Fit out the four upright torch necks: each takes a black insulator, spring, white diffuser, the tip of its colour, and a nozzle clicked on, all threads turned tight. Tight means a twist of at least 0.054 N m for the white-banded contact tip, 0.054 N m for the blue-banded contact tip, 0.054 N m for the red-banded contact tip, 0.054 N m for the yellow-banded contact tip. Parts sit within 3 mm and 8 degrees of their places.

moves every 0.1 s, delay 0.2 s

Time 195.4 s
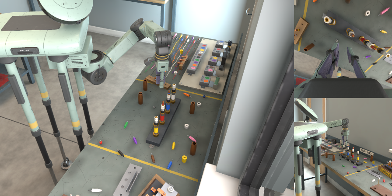C540 R517704528501600499533499405024e485667609

R498521551500459501500
R498521550501460501500e463509531
R497521551501459500500e465516530
R497521551500459500500
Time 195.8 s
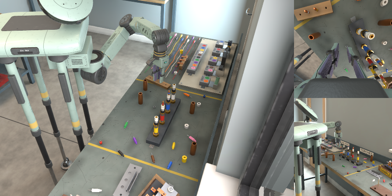C540 R516712548500600500577500436024e467670625

R497521552500459500500
R497521550501460500500
R497522551501460500500
R498521548500463500500
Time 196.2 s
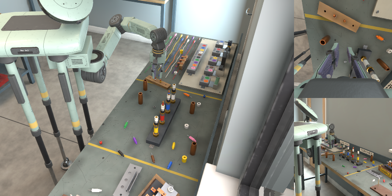C540 R515721570500600499600500492024e450674635

R498521537500473500500
R498519524501484500500
R499512511501493500500
hold
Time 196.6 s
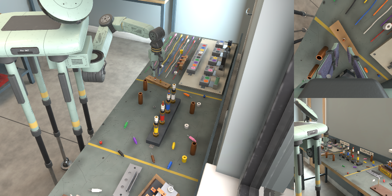C540 R513731588500600499592500539024e438676638

hold
hold
hold
R501510499
R501519500
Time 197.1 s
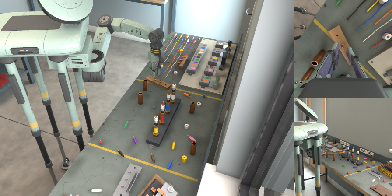C540 R513732590500600500591500542024e437677639

R501522500
R500518500500501500483
R499512500
R500505500
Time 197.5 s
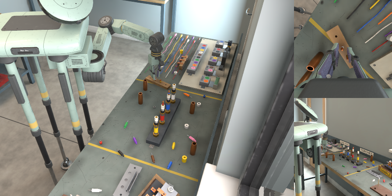C540 R514741590500600500591500542024e438680640

R500501500
hold
hold
hold
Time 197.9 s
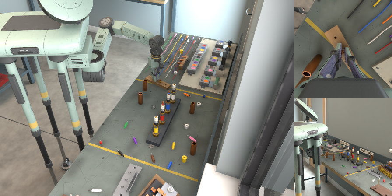C540 R514742590500600500591500541007e438681640

R500500500500500500497
hold
hold
R500492500500498500500
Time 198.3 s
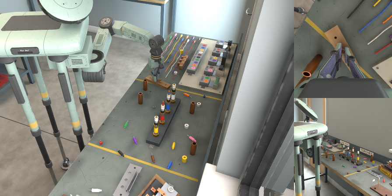C540 R514742590500600500591500541006e438681640

R500483499500494500500
R502475494500484500500e503490496
R505472488500472500500e511491494
R508473482500464501500e519494494
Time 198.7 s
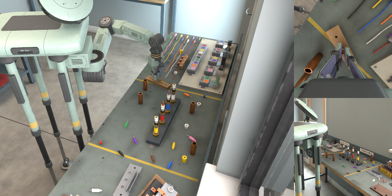C540 R514737589500600500588500548006e438678639

R510475477500460501500e524492492
R511478473500458500500e526492491
R511480471500457500500e528493489
R512482471500457500500e527491487
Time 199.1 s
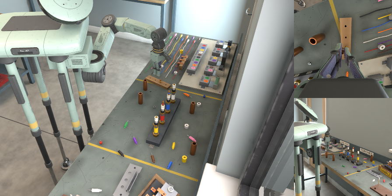C540 R517726581499600500551500586006e448674635

R512483470500456500500e528492486
R512483470500456500500e527492485
R512483470500457500500e527494484
R512484469500456500500e529496482
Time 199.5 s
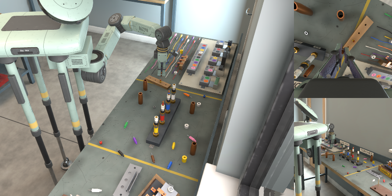C540 R523717567499600500482500598006e460671630

R513484469500457499500e528496481
R513484470500457499500e525492479
R512484470500457500500e524493479
R512484469500456500500e524493477
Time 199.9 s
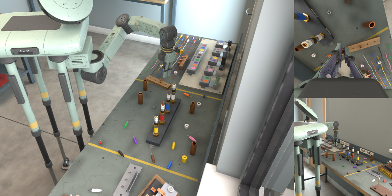C540 R528711555500600500432500574006e472668621

R512484470500457500500e522492476
R511485472500458500500e518490476
R510486474500461500500e516493478
R508489480500471499500e511494482
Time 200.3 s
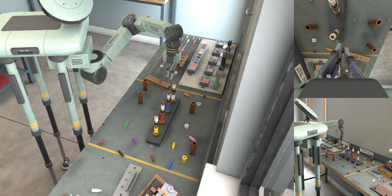C540 R533704542499600500402499519006e482664611

R506493486500483499500
R503496493500493500500
R501498498499498500500
R500500500
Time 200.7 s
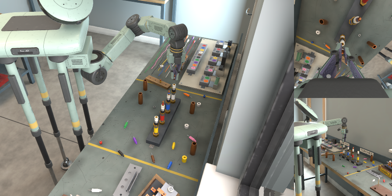C540 R536699534500600500402500482006e485662604

hold
R500501500
R500506501
R499512501
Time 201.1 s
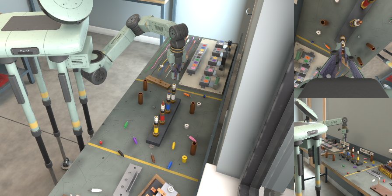C540 R536699534500600499402500481006e485662605

R500516501
R500517500
R500514500
R500509500
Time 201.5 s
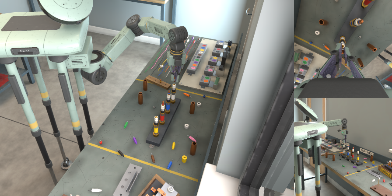C540 R536705535500600500402500481006e485664607

R500504500
hold
hold
R500502500501524500500
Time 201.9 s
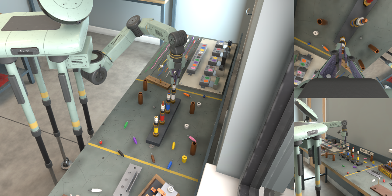C540 R536708535500600499402500481006e485665607

R500502500501549500500
R500502500500560500500e515526503
R500502500499560500500
R500502500500561500500
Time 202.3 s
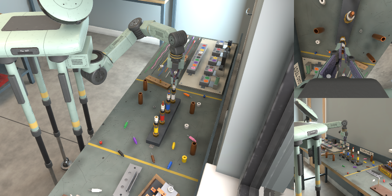C540 R536708535500600500407500536006e489671608

R500502500500561500500e505510500
R500502500500561500500e500502501
R500502500500560500500e500501500
R500502500500561501500e499499500
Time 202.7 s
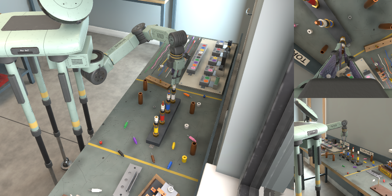C540 R537708535501600500480500598006e492676608

R500502500500561501500e501502500
R500502500500561500500e500501501
R500502499500560500500e502503500
R500502499500561500500e500500500
